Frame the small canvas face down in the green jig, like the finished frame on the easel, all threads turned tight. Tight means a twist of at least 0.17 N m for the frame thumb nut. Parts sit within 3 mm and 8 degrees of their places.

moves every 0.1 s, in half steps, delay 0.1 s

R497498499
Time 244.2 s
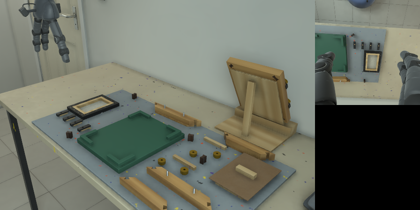C526 R409579517500600500431500573152t500408677i515590678m485590678e461463425

B504502500
B513506500
B524510500
B531514500
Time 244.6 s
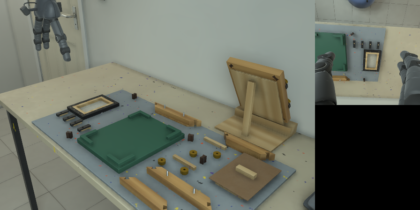C526 R411579521500600500431500573152t500408677i515590678m485590678e463463431

B533515501
R496498500 B529513501
B520509500
hold
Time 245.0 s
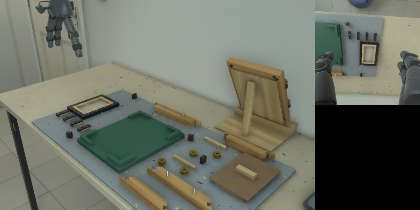C526 R416580535499600499431500573152t500408677i515590678m485590678e467463441

hold
hold
hold
hold
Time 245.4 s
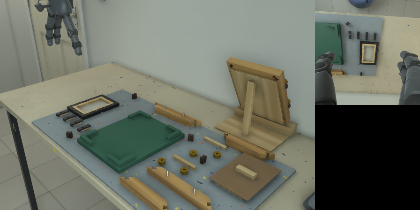C526 R415578533500600500431500573152t500408677i515590678m485590678e468462443

hold
hold
hold
hold
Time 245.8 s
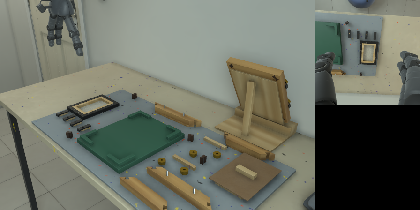C526 R416579535500600500431500573152t500408677i515590678m485590678e468463443

hold
hold
hold
hold
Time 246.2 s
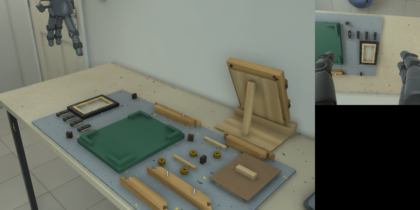C526 R416579534500600500431500573152t500408677i515590678m485590678e468463443

hold
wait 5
R513498499500506500500t500501500i500499500m500499500e499488494
R536498497500516500500t500510500i500490500m500490500e498474482
R568496496500528500500t500512500i500488500m500488500e514486470
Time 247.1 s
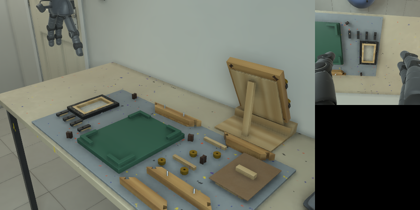C526 R418579534500600500433500575152t500409677i515589678m485589678e468460441

R595496494500540500500t500510499i500489499m500489499e534510463
R615498493500546500500t500508499i500490499m500490499e542520458
R622498493500550500500t500507500i500489500m500489500e540522459
R621498491501550497500t500506500i500488500m500488500e535520465
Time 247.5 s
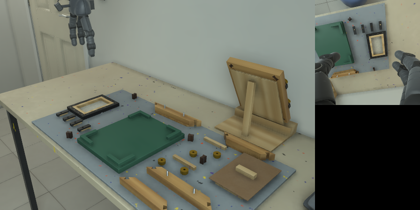C526 R440579533499600500458500591126t500424677i515573678m485573678e476462432

R618496493501550497500t500506500i500488500m500488500e517496471
R618496493501550497500t500507500i500488500m500488500e512492474
R618494493501550497500t500508500i500488500m500488500e517508478
R621498491500548500500t500509500i500488500m500488500e523524481
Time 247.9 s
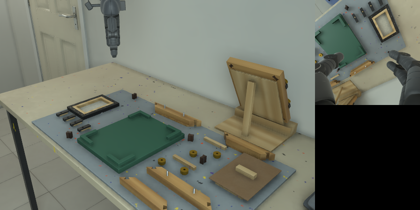C526 R463579532499600500490500599106t500431677i515560678m485560678e479461427

R622498493500548500500t500509500i500488496m500488496
R621498494501550497500t500509500i500488491m500488491
R620502492501550497500t500509500i500487484m500487484
R613520494501548497500t500509500i500489487m500489487e516542507
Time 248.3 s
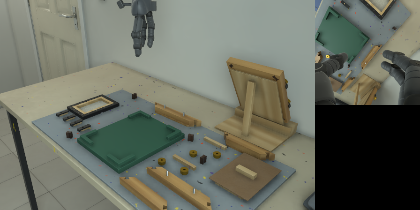C526 R489579530499600500526500597079t500442677i515543674m485543674e483466423

R602546494499544498500t500511494i500496493m500496493e513552518
R575578496501534497500t500512489i500497497m500497497e519568519
R546608498501526497500t500512485e520580518
R519624500501518497500t500511490i500500499m500500499e519586519
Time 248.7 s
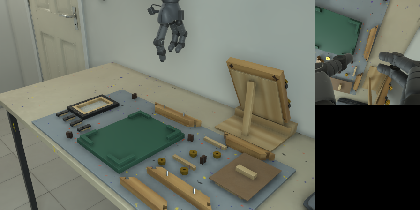C526 R512592529499600500557501582052t500458669i515533661m485533661e488480425

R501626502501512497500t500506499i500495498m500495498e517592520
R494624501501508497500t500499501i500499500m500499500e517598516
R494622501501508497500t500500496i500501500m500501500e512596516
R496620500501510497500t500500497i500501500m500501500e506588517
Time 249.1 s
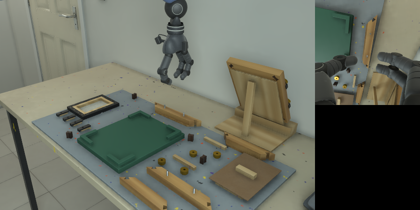C526 R514619529499600499564501577043t500465663i515530660m485530660e491498428

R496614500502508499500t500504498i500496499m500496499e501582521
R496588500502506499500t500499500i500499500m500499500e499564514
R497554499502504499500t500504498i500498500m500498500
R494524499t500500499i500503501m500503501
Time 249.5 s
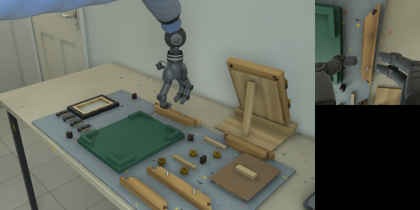C526 R514641529500600500569501573040t500466660i515529659m485529659e492511430

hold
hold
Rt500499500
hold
